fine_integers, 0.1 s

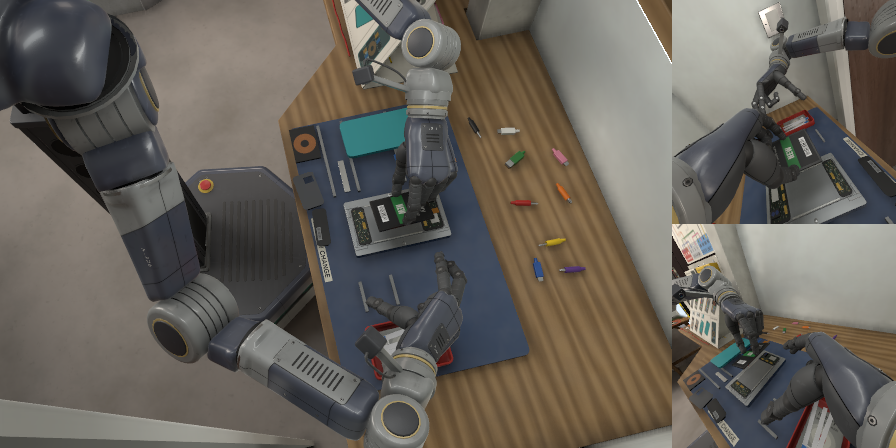R 428 -361 136, -25 71 -65, 89 43 13, 96, tips 15 -12 123, 24 105 124, 6 106 125, -10 41 65, -21 39 60. L 433 -229 122, -25 -36 -90, -16 93 -33, 30, tips 15 -16 124, 15 -77 126, 6 -45 63, -10 -43 56, -22 -42 51. Base. Camera 342 -577 920, -2 37 -93, 100 -5 -4
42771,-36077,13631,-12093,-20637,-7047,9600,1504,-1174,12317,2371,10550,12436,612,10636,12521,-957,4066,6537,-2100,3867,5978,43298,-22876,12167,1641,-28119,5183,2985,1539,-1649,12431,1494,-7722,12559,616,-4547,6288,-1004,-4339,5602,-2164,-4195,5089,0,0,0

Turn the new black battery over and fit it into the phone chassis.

42369,-36369,13358,-12477,-22130,-6057,9600,1500,-1133,12328,2394,10494,12457,618,10655,12518,-960,4070,6553,-2070,3865,5973,43074,-22192,11025,2018,-28178,2945,1480,1649,-3684,12020,1696,-5668,12157,618,-4549,6280,-1018,-4363,5582,-2124,-4195,5079,5,0,0
